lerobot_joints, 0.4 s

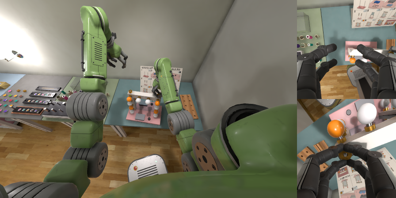R joints 3 -8 81 41 116 153 71, 517 -212 1080, -1 1 -100, 75 67 0, 0, tips 19 -10 145, 18 0 141, -18 5 144, -18 -5 145. L joints -17 39 72 16 131 137 -149, 649 14 1301, 31 -15 -94, -43 -90 0, 40, tips 19 28 146, 18 -27 146, -18 -28 146, -18 28 146. Torso joints 832. Base. Camera 99 -16 1669, 55 -16 -82, -27 -96 0
{"right_j1.pos": 2.6, "right_j2.pos": -8.2, "right_j3.pos": 81.5, "right_j4.pos": 41.0, "right_j5.pos": 116.2, "right_j6.pos": 153.3, "right_j7.pos": 71.4, "right_grip.pos": 0, "right_thumb_x.pos": 18.6, "right_thumb_y.pos": -9.9, "right_thumb_z.pos": 144.6, "right_index_x.pos": 18.4, "right_index_y.pos": 0.5, "right_index_z.pos": 141.2, "right_middle_x.pos": -18.4, "right_middle_y.pos": 5.2, "right_middle_z.pos": 144.3, "right_ring_x.pos": -18.4, "right_ring_y.pos": -5.0, "right_ring_z.pos": 144.6, "left_j1.pos": -16.9, "left_j2.pos": 38.7, "left_j3.pos": 72.1, "left_j4.pos": 16.4, "left_j5.pos": 131.3, "left_j6.pos": 137.0, "left_j7.pos": -149.1, "left_grip.pos": 31, "left_thumb_x.pos": 18.5, "left_thumb_y.pos": 28.2, "left_thumb_z.pos": 146.4, "left_index_x.pos": 18.4, "left_index_y.pos": -27.5, "left_index_z.pos": 146.3, "left_middle_x.pos": -18.4, "left_middle_y.pos": -28.1, "left_middle_z.pos": 146.4, "left_ring_x.pos": -18.4, "left_ring_y.pos": 27.8, "left_ring_z.pos": 146.2, "t1.pos": 832.3, "forward.pos": 0.0, "left.pos": 0.0, "turn_left.pos": 0.0}

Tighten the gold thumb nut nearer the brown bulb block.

{"right_j1.pos": 3.5, "right_j2.pos": -8.1, "right_j3.pos": 80.7, "right_j4.pos": 41.5, "right_j5.pos": 117.6, "right_j6.pos": 151.3, "right_j7.pos": 79.3, "right_grip.pos": 13, "right_thumb_x.pos": 18.5, "right_thumb_y.pos": -11.7, "right_thumb_z.pos": 146.5, "right_index_x.pos": 18.4, "right_index_y.pos": 21.9, "right_index_z.pos": 149.4, "right_middle_x.pos": -18.4, "right_middle_y.pos": 12.2, "right_middle_z.pos": 146.2, "right_ring_x.pos": -18.4, "right_ring_y.pos": -12.5, "right_ring_z.pos": 146.4, "left_j1.pos": -16.9, "left_j2.pos": 39.1, "left_j3.pos": 71.2, "left_j4.pos": 16.5, "left_j5.pos": 131.6, "left_j6.pos": 136.5, "left_j7.pos": -148.7, "left_grip.pos": 32, "left_thumb_x.pos": 18.5, "left_thumb_y.pos": 28.3, "left_thumb_z.pos": 146.3, "left_index_x.pos": 18.4, "left_index_y.pos": -27.6, "left_index_z.pos": 146.2, "left_middle_x.pos": -18.4, "left_middle_y.pos": -28.1, "left_middle_z.pos": 146.2, "left_ring_x.pos": -18.4, "left_ring_y.pos": 27.9, "left_ring_z.pos": 146.2, "t1.pos": 833.8, "forward.pos": 0.0, "left.pos": 0.0, "turn_left.pos": 0.0}
